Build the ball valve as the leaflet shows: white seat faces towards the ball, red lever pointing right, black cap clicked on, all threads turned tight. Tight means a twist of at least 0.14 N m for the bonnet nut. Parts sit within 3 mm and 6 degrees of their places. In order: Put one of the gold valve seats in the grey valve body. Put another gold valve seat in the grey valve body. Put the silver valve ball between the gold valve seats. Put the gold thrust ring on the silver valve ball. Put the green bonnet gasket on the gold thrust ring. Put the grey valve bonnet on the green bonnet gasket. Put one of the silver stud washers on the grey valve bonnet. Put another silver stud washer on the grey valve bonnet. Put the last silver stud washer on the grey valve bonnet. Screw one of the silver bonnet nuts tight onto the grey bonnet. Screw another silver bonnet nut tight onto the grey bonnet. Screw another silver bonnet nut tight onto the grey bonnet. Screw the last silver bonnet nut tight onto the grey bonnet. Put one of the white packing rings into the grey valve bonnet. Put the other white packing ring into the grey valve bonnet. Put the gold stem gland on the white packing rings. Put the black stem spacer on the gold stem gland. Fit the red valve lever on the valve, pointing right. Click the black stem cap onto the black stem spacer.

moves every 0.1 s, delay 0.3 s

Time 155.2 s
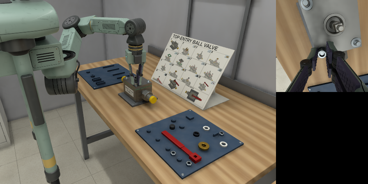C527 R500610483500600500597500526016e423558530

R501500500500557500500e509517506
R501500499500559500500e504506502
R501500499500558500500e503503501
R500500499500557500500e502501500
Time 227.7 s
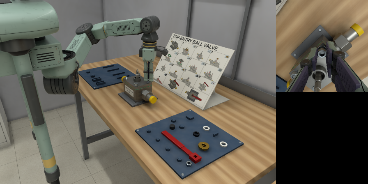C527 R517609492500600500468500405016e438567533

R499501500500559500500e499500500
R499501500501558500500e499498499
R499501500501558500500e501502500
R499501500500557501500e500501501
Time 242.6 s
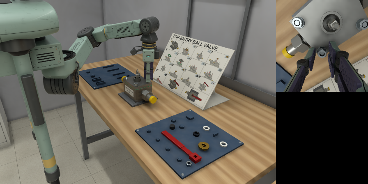C527 R516610492500600500504500600025e439571534

R500500500500445499500
R501500500500445499500e497492497
R501500500500446500500e499496498
R501500499499445500500e501499499
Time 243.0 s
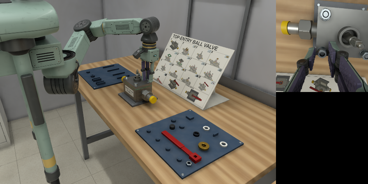C527 R516610492499600500433499575026e436562531

R501499500500445500500e501502501
R501500500500446500500e501502501
R501500500500445500500e502503501
R501500501500445500500e499499500
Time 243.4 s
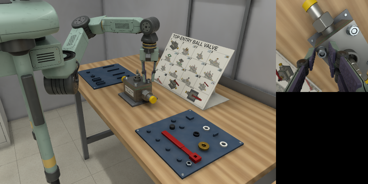C527 R516610492500600500400500501025e435559530

R501500501500446500500e499499500
R500500501500445500500e499499500
R500500501500446500500e500503501
R500500501500446500500e498498499
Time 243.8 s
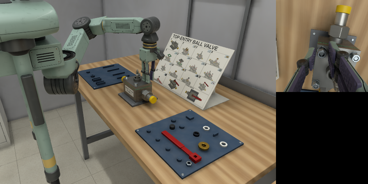C527 R516610492500600500431500427025e435559530

R500500501500445500500e499500500
R500499501501446500500e500501501
R500500501500445500500e500502501
R499500500500445500500e498499500
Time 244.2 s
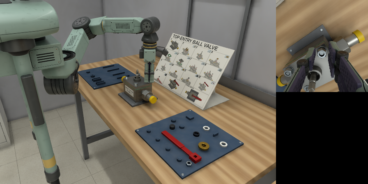C527 R516610492500600500507500400025e435559530

R499500500500446500500e498498499
R499500500500445500500e500502501
R499500501500445500500e499499500
R499500500500450500500e499500500
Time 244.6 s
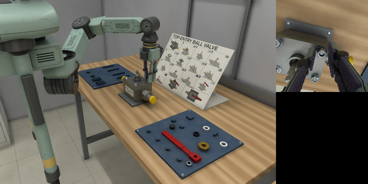C527 R516610493500600500578500437025e435559530

R499500500500456500500e500501500
R500500500500469500489
R500500500500486500500
R500500499500496500500
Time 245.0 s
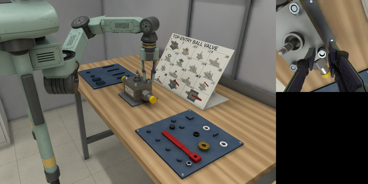C527 R516610493500600500599500513025e434559530

hold
hold
hold
hold
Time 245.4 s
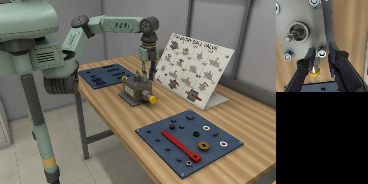C527 R516610493500600500591500540026e434558530

hold
R500500500500513500500
R500500501500537500500
R501500501500553500500e509526509
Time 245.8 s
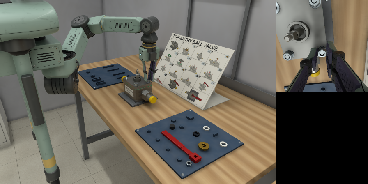C527 R516610493500600500591500540016e434558530

R501500500500556500500
R501500500500558500500e505511503
R501500500500558500500e503505501
R501500500500558500500e500500500
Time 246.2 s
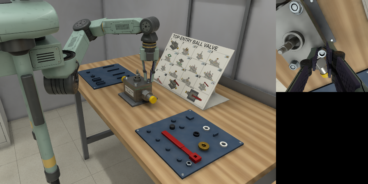C527 R516610493500600500600500495016e436564532

R501500500500557500500e501503501
R501500499500558500500e500499500
R501500499500558500500e500500500
R501500499500559500500e499496499
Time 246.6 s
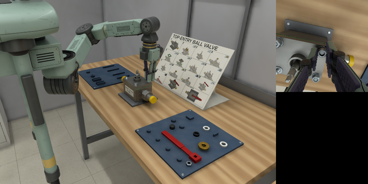C527 R516610493500600500560500420016e438568533

R501500499500559500500e501502501
R500500499500558500500e499499500
R500500499500557500500e500503501
R500500499500559500500e499499500
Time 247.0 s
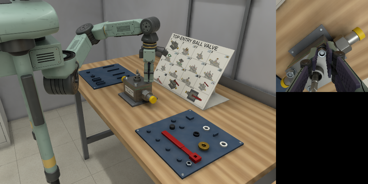C527 R516610492500600500478500402016e438567533

R500500499499558500500e498498500
R500500499499558500500e498499500
R499500499500559500500e500501500
R499500499500558500500e500500500
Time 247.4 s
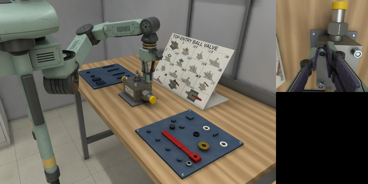C527 R516610492500600500411500454016e438568533

R499500499500558500500e498497499
R499500500500558500500e499500500
R499500500500559500500e499500500
R499500500500557500500e500503501
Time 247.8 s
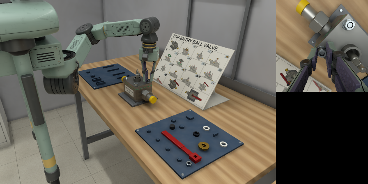C527 R516610492500600500408500539016e438568533

R499500500500557500500
R499500500500546501500
R499500500500523501500
hold
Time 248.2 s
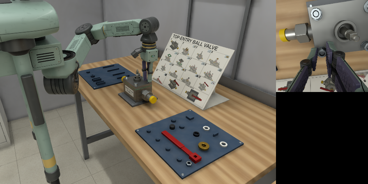C527 R516610492500600500470500595016e437568533

hold
R499500500500499500509
hold
hold
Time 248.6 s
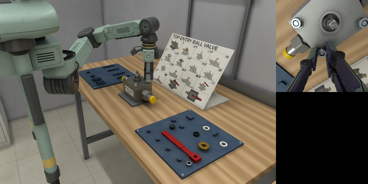C527 R516610492500600500512500599016e439573534

hold
R501500499500496500500
R501500499500477500500e496487497
R500500499500457500500
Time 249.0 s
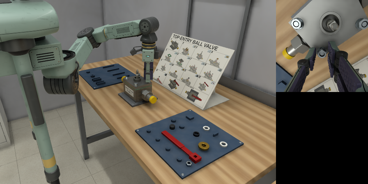C527 R515610492500600500511500599026e439573534

R500500500500447500500
R500500500500446500500
R500500499500446500500
R501500499500446500500e496485495
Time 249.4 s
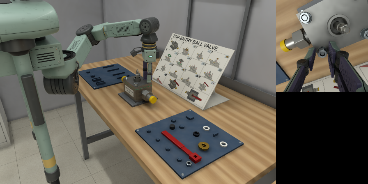C527 R516610492500600500478500598025e437568533

R501500500500445499500e498492497
R501500500500445499500e500503501
R501500500500444500500
R501500500499445500500e501500500
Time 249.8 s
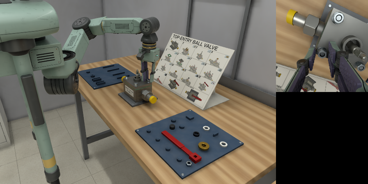C527 R516610492499600500414499551025e435560530

R501499500500446500500e500503502
R501500501500446500500e501504502
R501500501500446500500e499498499
R500500501500445500500e499499500
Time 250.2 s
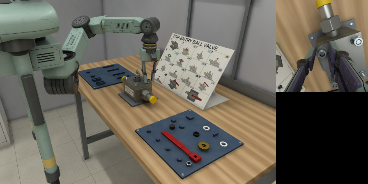C527 R516610492500600500405500470025e435559530

R500500501500446500500e500503501
R500500501500445500500e500501500
R500500501500444500500e499500500
R500500501501445500500e499498500
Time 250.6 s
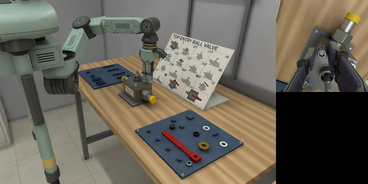C527 R516610492500600500456500410025e435559530

R500500500500446500500e499503502
R500500500500445500500e497498500
R499500501500446500500e499500500
R499500501500445500500e498496498
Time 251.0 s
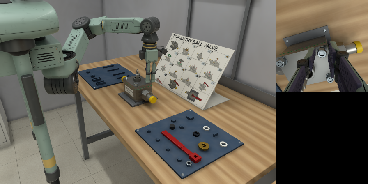C527 R516610493500600500536500407025e435559530

R499500500500445500500e499500500
R499500500500446500500e499500500
R499500500500452500500e501505502
R499500500500460500489
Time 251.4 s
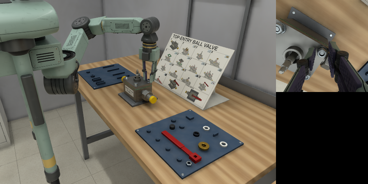C527 R516610493500600500593500463025e434559530

R500500499500477500500
hold
hold
R500500500500504500500
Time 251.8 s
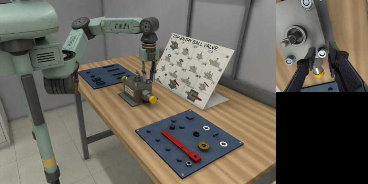C527 R516610493500600500594500533024e434559530

R500500500500524500500e505514505
R501500500500546500500
R501500500500557500500
R501500500500559500500
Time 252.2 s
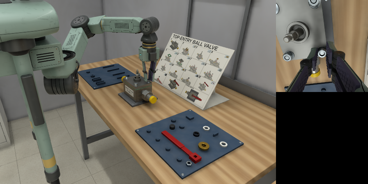C527 R516610493500600500592500538016e434558530

R501500500500557500500e504508502
R501500500500558500500e502501500
R501500499500559500500e500499500
R501500499500558500500e500497499
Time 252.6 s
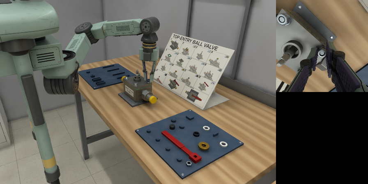C527 R516610493500600500593500463016e438568533

R501500499500557500500e500499500
R501500499500557500500e500499500
R501500499500559500500e501501500
R500500499500558500500e500501500
